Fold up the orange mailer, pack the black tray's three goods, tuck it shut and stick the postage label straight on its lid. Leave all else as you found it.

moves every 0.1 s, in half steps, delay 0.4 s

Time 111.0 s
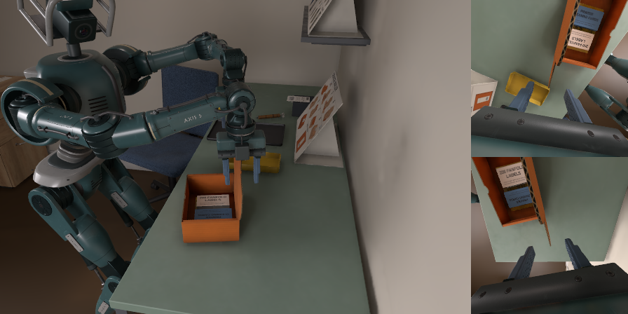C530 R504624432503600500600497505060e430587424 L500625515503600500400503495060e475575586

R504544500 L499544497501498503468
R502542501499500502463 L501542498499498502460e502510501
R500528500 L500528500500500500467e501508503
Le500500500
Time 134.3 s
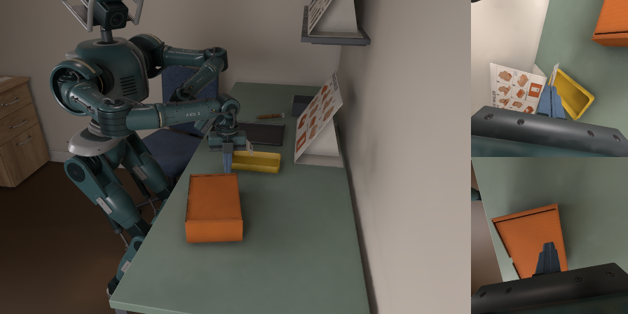C530 R494649485500600500600500506000e424592459 L499640533582558497442582502000e482592602

B499483503
B499478505
B498475505
B498472506
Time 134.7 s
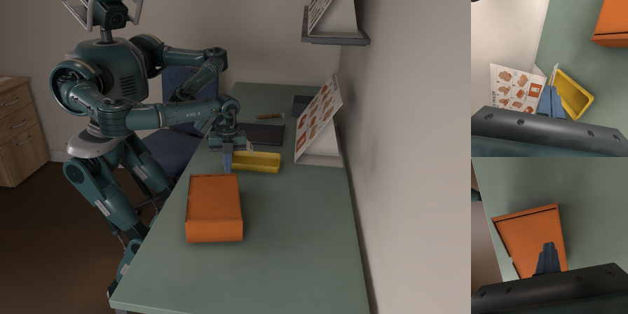C530 R494649484500600500600500506000e424592458 L498640532582558497442582502000e482592602

B497468506
B497466507
B497464507
B498462508
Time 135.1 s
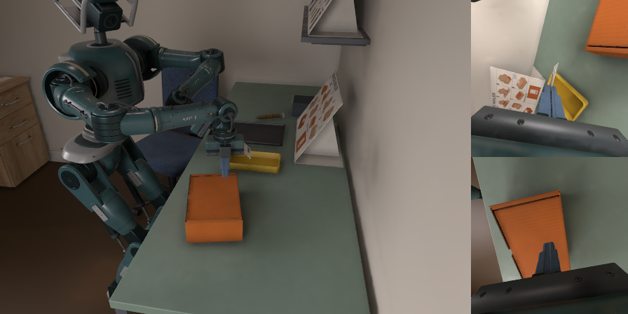C530 R492649477500600500600500507000e422592450 L496640525582558498443582501000e478592595

B498461508
B497462508
B497462507
B497463507
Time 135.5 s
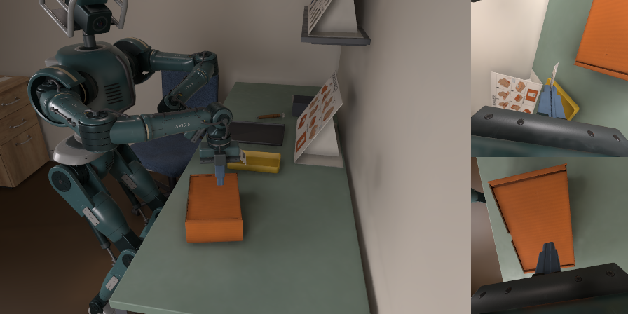C530 R489649466500600500600500509000e420592438 L491639514582557500443582500000e473592584

B498465507
B498467507
B498470506
B498473506
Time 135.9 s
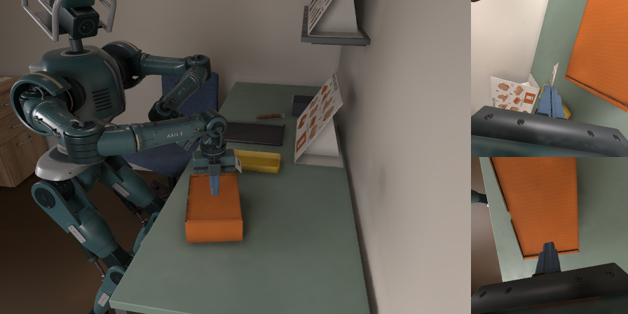C530 R485649454500600500599500511000e417592424 L487639502582557501443582499000e467592570

B498477505
B498481504
B499485503
B499490502
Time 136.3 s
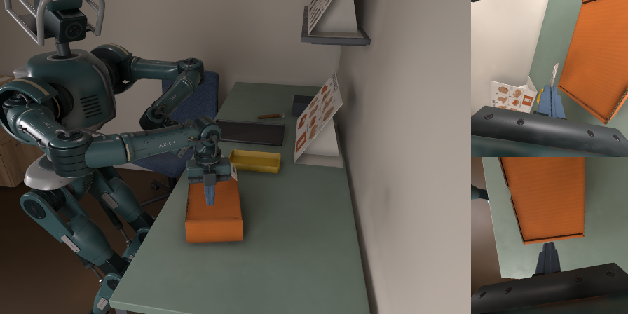C530 R483649442500600500599500513000e415592411 L483640490582557503443582498000e462592559

B500495501
hold
hold
hold
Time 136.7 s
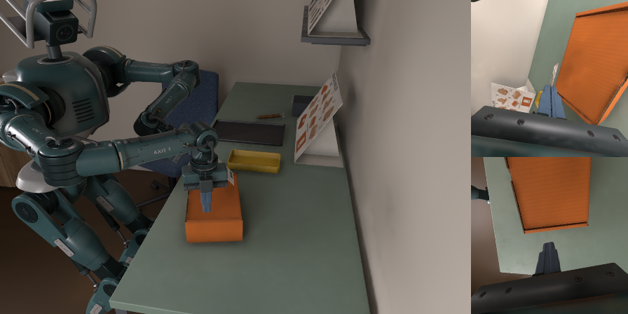C530 R481649436500600500599500515000e414592404 L481639484582557504443582497000e459592552

hold
R526504500500504500500 L503508477
R552510500500508500500 L505518457
R567516500500510500500 L506522448
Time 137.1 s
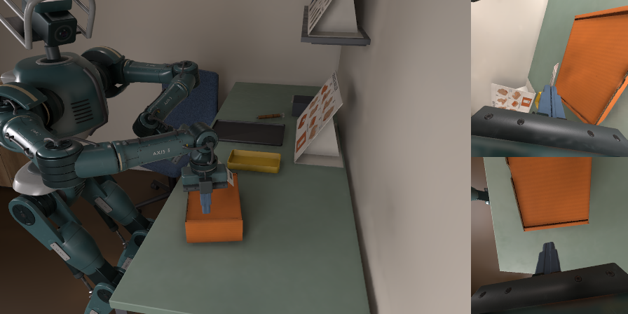C530 R481649435500600500599500515000e414592402 L481640483582557504443582497000e458592551

R570516499500510500500 L506518455
R565512499500508500500 L503510473
R555510499501508498500 L502504490
R531506498
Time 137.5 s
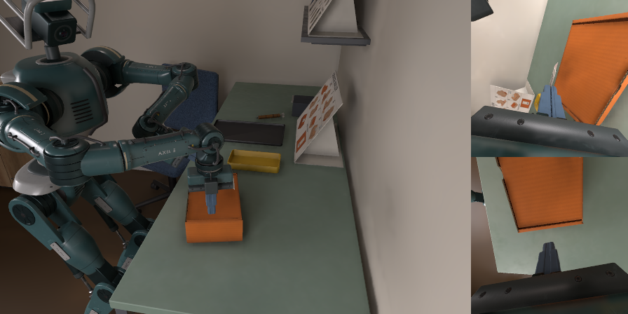C530 R486650435500600500599500512000e417593406 L481641479582558504443582497000e457594547

R512502498
R503500499498500499500
hold
hold
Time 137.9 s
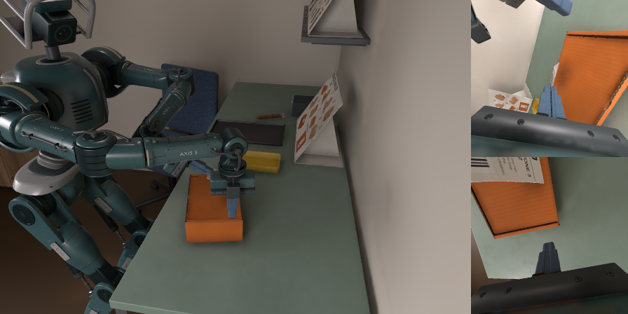C530 R499653435499600501600501505000e426595419 L482644472582557504443582497000e455596541

hold
hold
L497508501
R498500504 L493518501
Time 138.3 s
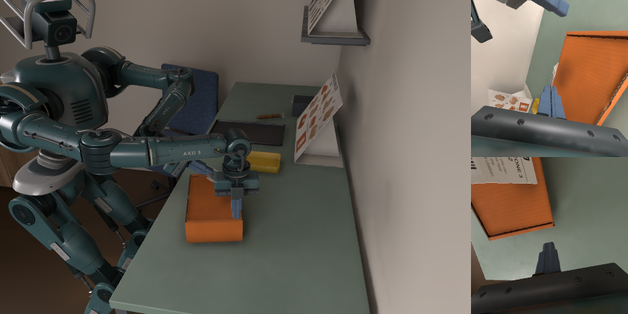C530 R501653434500600500600500505000e427596421 L482644472582557504443582497000e455596541

R494504526 L483528499
R488506554 L475536498
R485508576e508500512 L475540498
R485508587e511498520 L477542499
R484512591e513502525 L481542499
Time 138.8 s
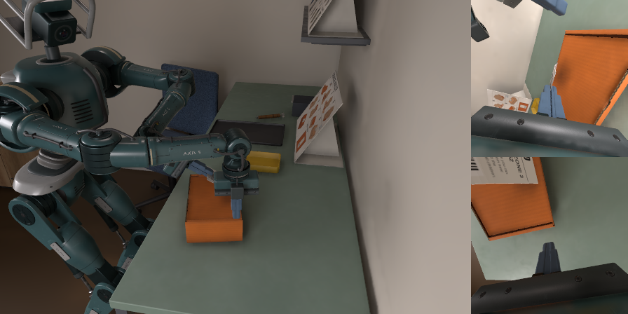C530 R501653435500600500600500505000e427596421 L482645472582557504443582497000e455597541

R483516586e513508527 L486536498
R485518578e511510526 L492530499
R487518568e511510526 L496522500
R488516556e507506520
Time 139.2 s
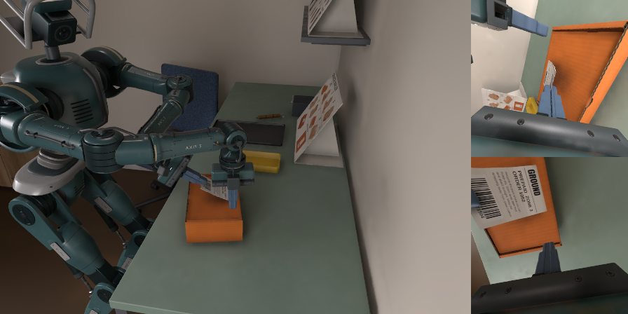C530 R498655449500600500600500505000e428596423 L477654472582557504443582497000e454602539

R490516544 L500500500500500500512
R496524524 L500494500
R498530510 L500494500
R500522500 L500496500
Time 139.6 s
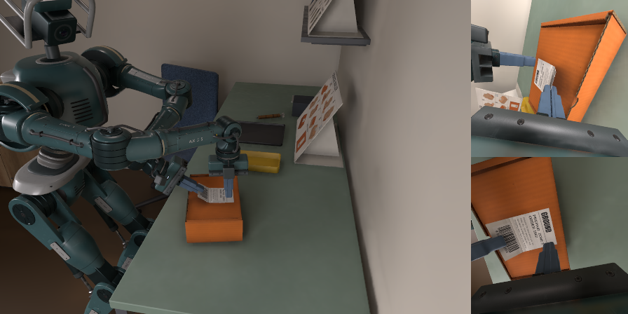C530 R495658466500600500600500505000e431598428 L474660472582557504443582497000e453605538

L496496500
L478490500
R500510500 L458480502e498488490
R498498499 L451472523497496507500
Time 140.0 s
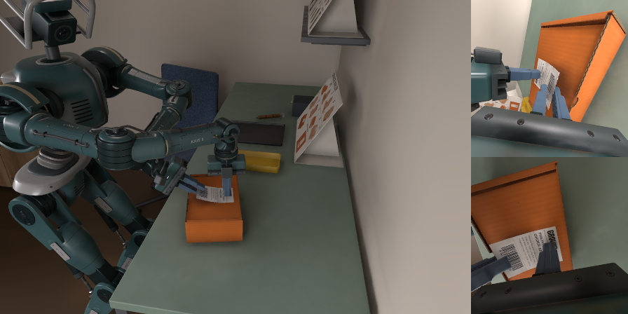C530 R494663472500600500600500505000e432600431 L474660472582557504443582497012e453605538

R490488498 L458468554493492517540e519476538
R462486497 L463466582488488523540e529448564
R437494495 L467462599487486527540
R450514496e484504465 L479466608487484527540e523406596
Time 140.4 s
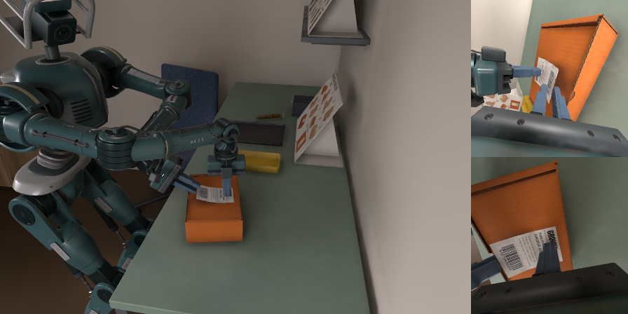C530 R494663472500600500600500505000e432600431 L469657472582557504443582497012e453604537

R479524498e494506489 L496474613487484527540e514392612
R496520500 L510478617488482530540e506432637
R498508499 L517484615487484531540e495482656
R496498500 L521486606487486527540e481496648
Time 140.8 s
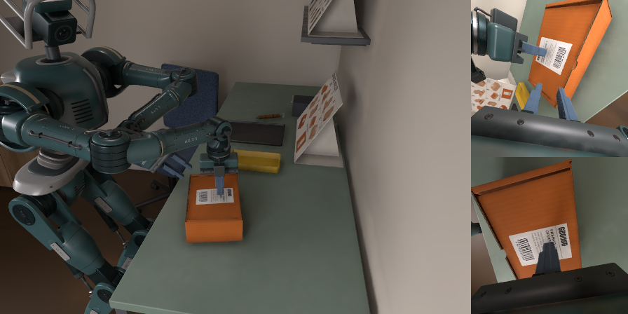C530 R487661471501600500600499505000e429599424 L461650487572569505432572487035e458597549

R487486499 L519488595488486523540
R460486496 L514488575492488518500
R439496496 L510490558494492515500
R450514496 L506494533
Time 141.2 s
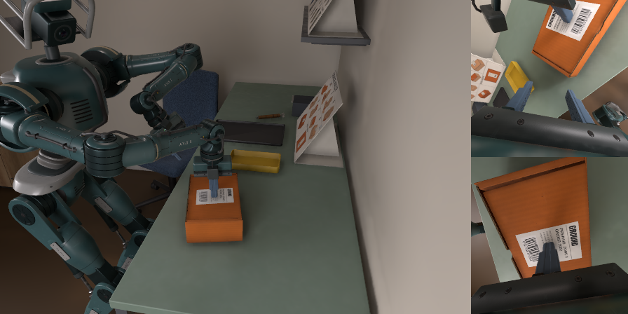C530 R485663471501600500600499505000e428599423 L462645511556583504421555472071e460582576

R479524498
R496520500
R500508500
R498496499
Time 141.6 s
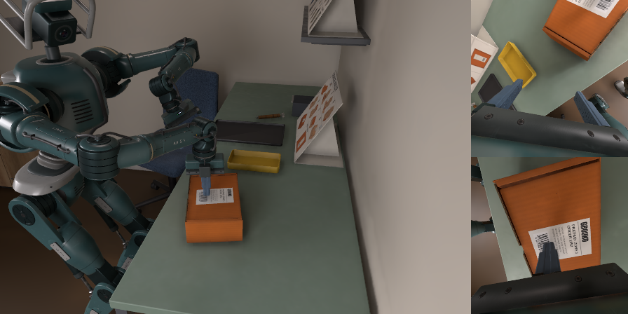C530 R477661471501600500600499505000e425598417 L465642528543590502417541462107e454583600

R496486500
R496484500
R500490500
hold
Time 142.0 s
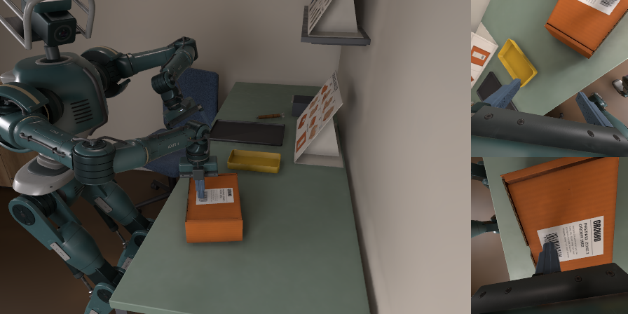C530 R474663471501600500600499505000e424599416 L465642529543590502417540462110e453583602

hold
R501468492500500500540
R501438477500500500540e492464484
R502430449500500500540
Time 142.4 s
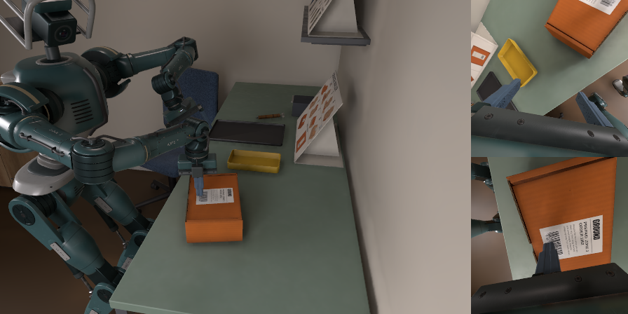C530 R474661471500600500600500505000e424598415 L466642529542590502417540462110e453583602

R503444421500500500540
R502462401500500500540
R502476392500500500540
R501484390499500502540e453494452
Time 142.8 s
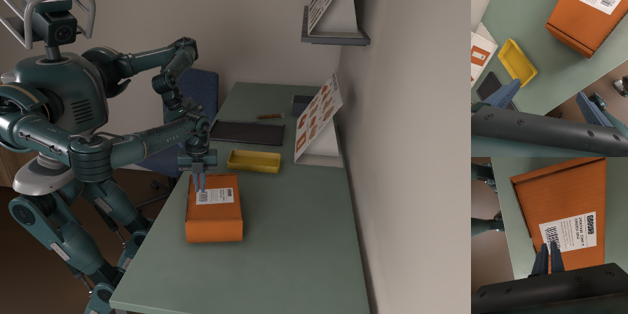C530 R474655469500600500600500505011e423595414 L466642529542591502417540462110e453583602

R502486392499500502540e458490461
R502488401500500500540e462492467
R502490412500500500540e466496473
R500492426500500500536
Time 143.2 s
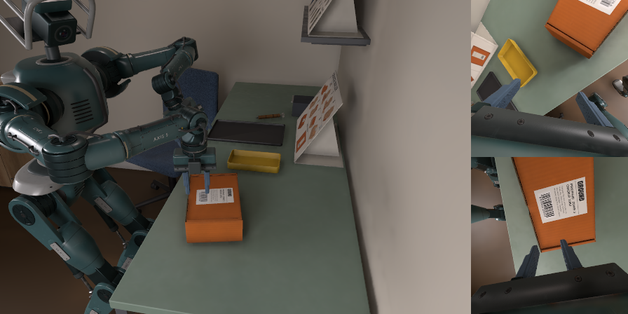C530 R474646449501600500600499505047e415591404 L466642529542590502417540462110e453583602

R500494444
R501496468
hold
R500500500498500499500
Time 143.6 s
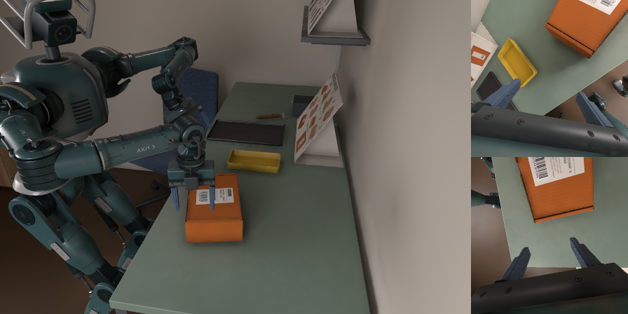C530 R474643428500600501600500505083e406590396 L466642529542591502417540462110e453583602

hold
hold
hold
hold
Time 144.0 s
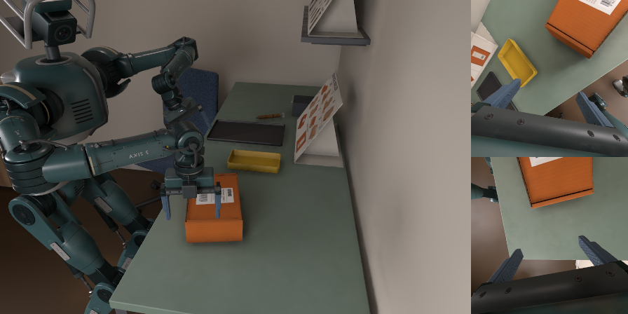C530 R474642421500600501600500505110e404590394 L466642529542591502417540462110e453583602

hold
hold
hold
hold
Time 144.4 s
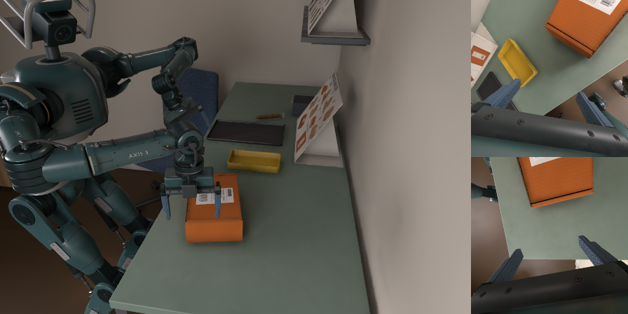C530 R474642421500600500600500505110e404590394 L466642529542591502417540462110e453583602

hold
hold
hold
hold
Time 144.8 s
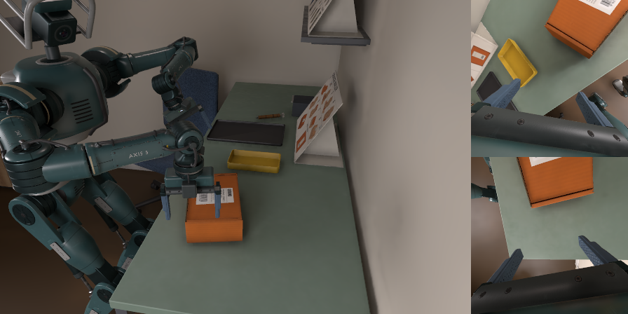C530 R474642421500600500600500505110e404590394 L466642529542591502417540462110e453583602

done
